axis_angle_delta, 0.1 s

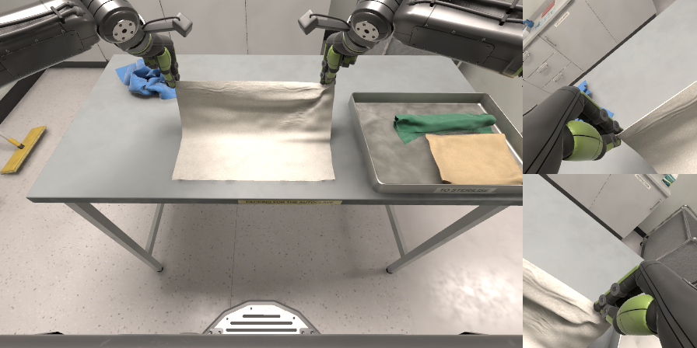R 619 -159 964, 2 1 -100, 100 0 2, 0, tips 18 50 122, 27 49 125, 6 43 123, -10 43 56, -22 42 51. L 618 212 960, 1 0 -100, -100 1 -1, 0, tips 15 -44 124, 25 -50 126, 6 -47 125, -10 -43 56, -22 -42 51. Base. Head 0 55. Camera 96 0 1328, 57 0 -82, 0 -100 0

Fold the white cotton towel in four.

right position: -0.9 0.0 -0.3; rotation: -0.01 -0.82 0.57 1.7; thumb: 0.1 2.0 -1.1; index: -0.8 -1.3 -0.6; middle: -0.2 -0.9 -0.6; ring: 0.0 0.0 0.0; little: 0.0 0.0 0.0
left position: -0.9 0.0 -0.4; rotation: 0.00 -0.89 -0.46 2.2; thumb: 0.3 -2.8 -1.5; index: -0.5 1.5 -0.7; middle: -0.2 1.3 -0.8; ring: 0.0 0.0 0.0; little: 0.0 0.0 0.0
base: 0.0 0.0 0.0
